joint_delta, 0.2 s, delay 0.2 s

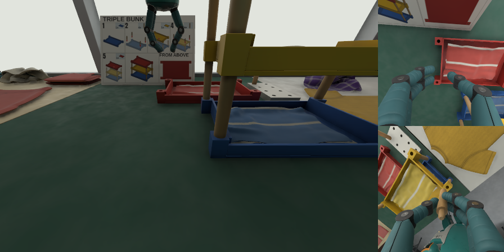R joints 116 117 -60 129 -57 93 -1, 343 -327 259, 13 13 -98, -69 -70 -19, 6, tips 0 -12 145, 12 10 146, -12 13 146. L joints 122 30 -80 41 -81 95 -53, 657 73 148, 0 0 -100, 0 -100 0, 24, tips 0 21 146, 12 -20 147, -12 -20 147. Torso joints 399. Base. Head 0 32. Camera 188 0 146, 85 0 -53, 0 -100 0

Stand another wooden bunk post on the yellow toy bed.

R493471504493492530520494t500507497i500496499m500491496 L500501500502500500501501t500500500i500500500m500500500 B500500500
